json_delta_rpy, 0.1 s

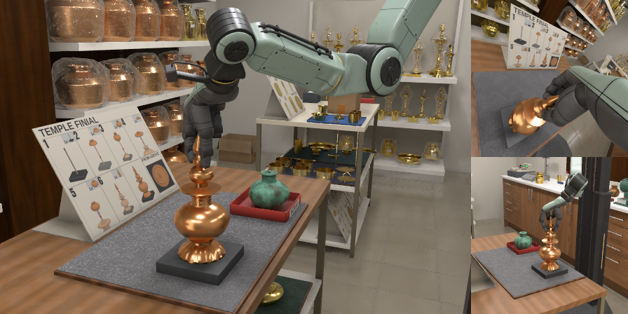R 538 363 247, 0 0 -100, 61 -79 0, 22, tips 17 34 148, 32 76 150, 8 75 149, -13 52 67. Camera 204 1152 476, 30 -92 -26, -95 -32 1

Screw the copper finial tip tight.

{"arm": {"position": {"x": 0.0, "y": -0.3, "z": 0.3}, "rotation": {"roll": -0.2, "pitch": 0.0, "yaw": 1.8}, "grip": 0.20}}
